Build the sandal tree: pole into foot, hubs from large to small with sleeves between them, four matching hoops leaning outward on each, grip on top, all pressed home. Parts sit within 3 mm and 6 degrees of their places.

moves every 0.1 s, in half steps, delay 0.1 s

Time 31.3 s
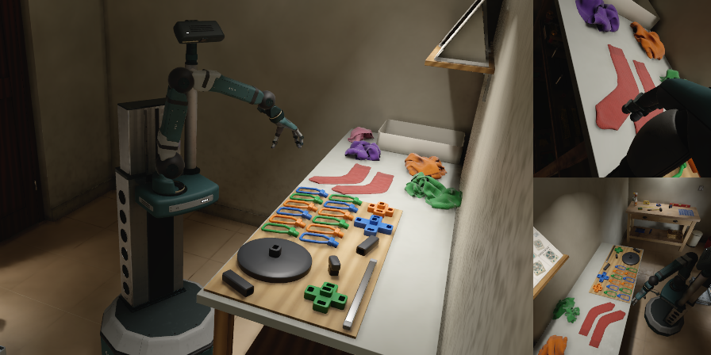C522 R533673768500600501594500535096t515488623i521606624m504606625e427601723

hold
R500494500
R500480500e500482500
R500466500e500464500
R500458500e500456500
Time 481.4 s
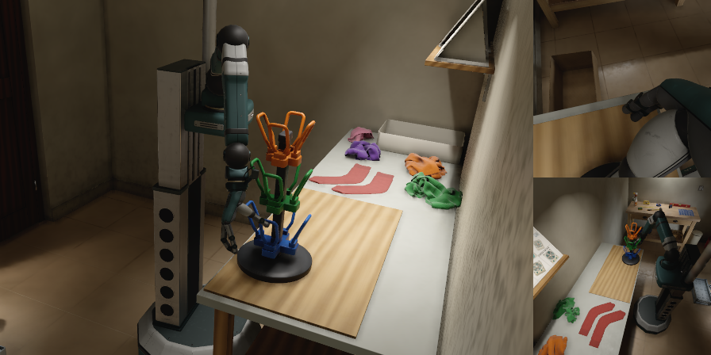C522 R502676569564575484428552454096t515488623i521606624m504606625e479551644

hold
R500500502
hold
R500500502
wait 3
R500500502500498500500
hold
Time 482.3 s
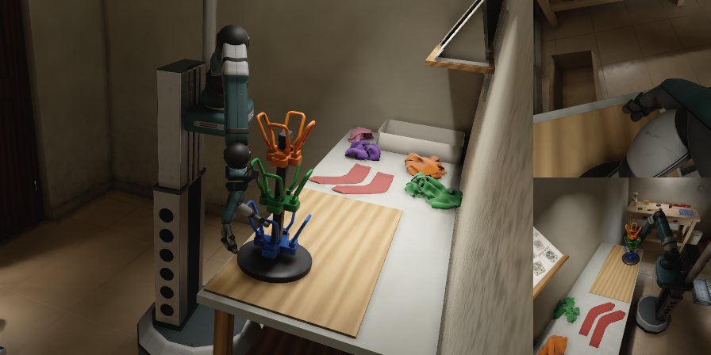C522 R502676569564575485428552453096t515488623i521606624m504606625e479551644

R500500500
R500500496
R497502494
R495502494502502500500
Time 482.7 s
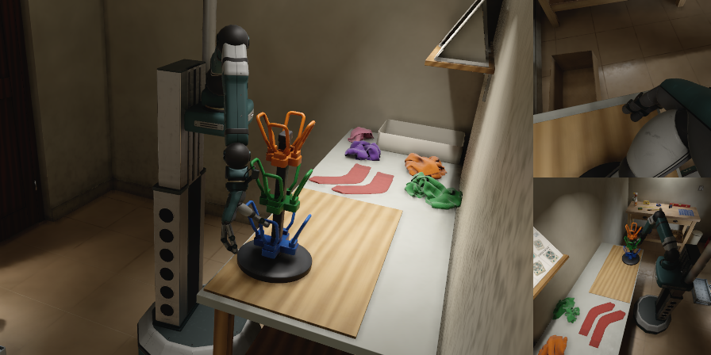C522 R502676568564575485428551453096t515488623i521606624m504606625e479552644

R497502492
R497502492
R497502494
R497502494
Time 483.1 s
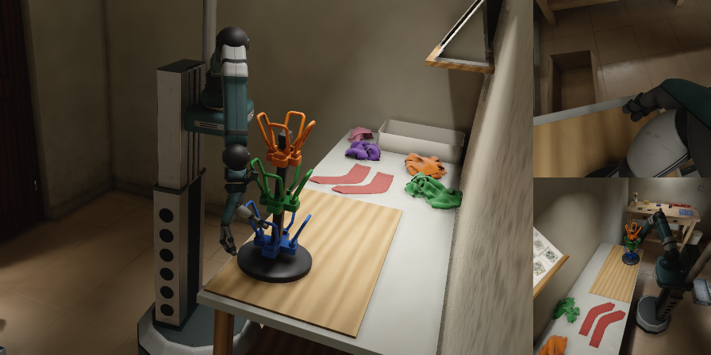C522 R501677567564576485428552454096t515488623i521606624m504606625e478553643

R493502495500502500500
R482506500504504500500
R465512508508504501500
R446514526515502504500
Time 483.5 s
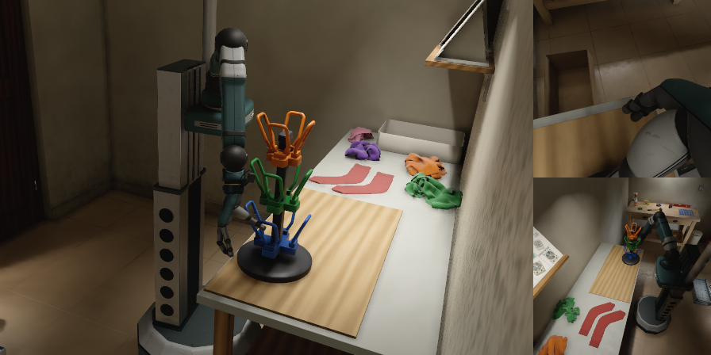C522 R497678567563576486426553458096t515488623i521606624m504606625e476553642

R435516547519500506500
R435514565519492508500
R440512577521486508500
R453506584523484508500
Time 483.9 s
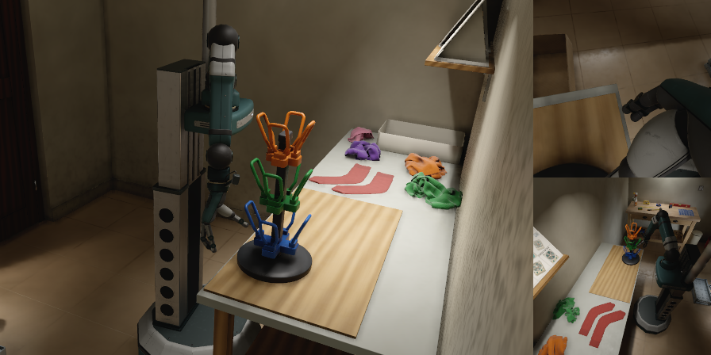C522 R483681581559581500425554462096t515488623i521606624m504606625e470550644

R470502590523484506500
R486496590525490503500
R501490584524496501500
R512488559518500500500
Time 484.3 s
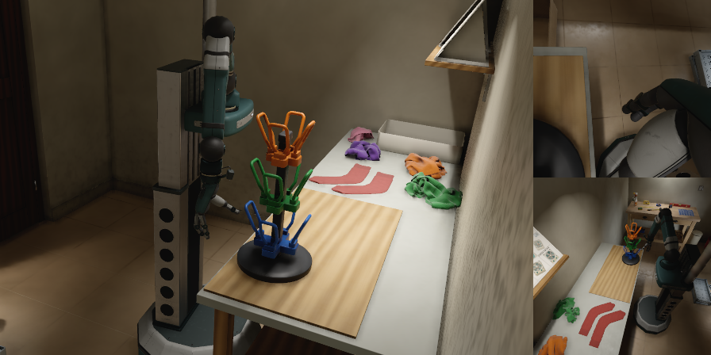C522 R479681601556581518426558466096t515488623i521606624m504606625e468544648

R520488532512502501500
R517492510508500501500
R514494498
R511496495500496500500
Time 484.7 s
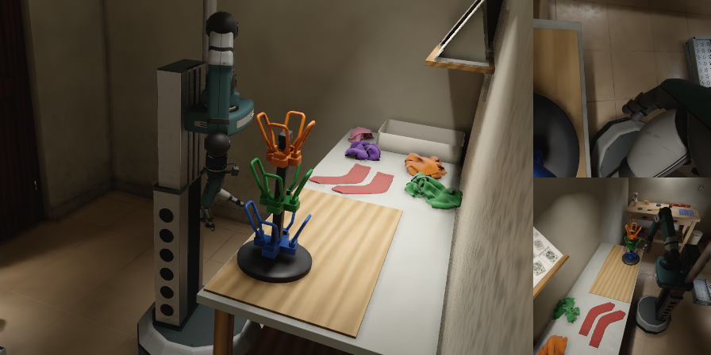C522 R483679605556580523426560470096t515488623i521606624m504606625e470543649

R511496495
R511496495500498500500
R511498493500498500500
R509498493500498500500
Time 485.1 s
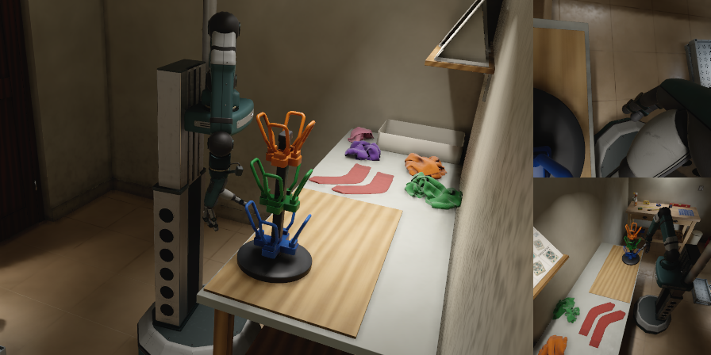C522 R485678604555580524427560468096t515488623i521606624m504606625e472543649

R510496495500498500500
R510496497500498500500
R510496497500496500500
R508496495
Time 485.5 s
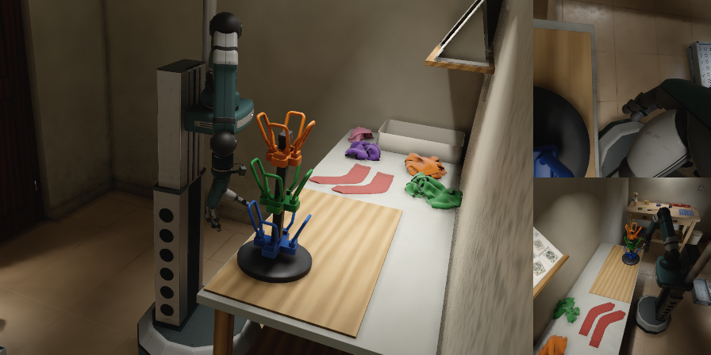C522 R487677603555580525427560467096t515488623i521606624m504606625e473543649

R506498495
R504500498
hold
hold
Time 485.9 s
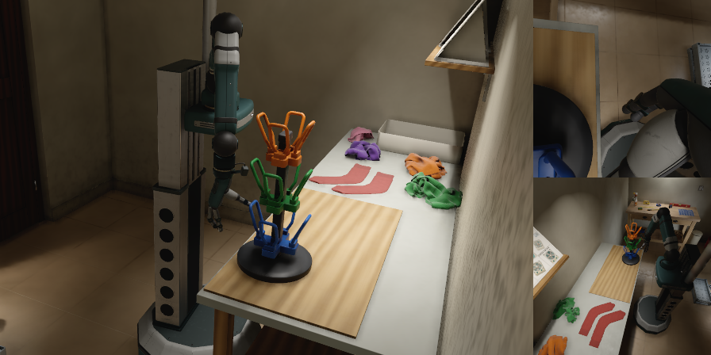C522 R488677602555580525428560466096t515488623i521606624m504606625e473543649

hold
R500498500
R502498500
hold
R500500500
R496502500
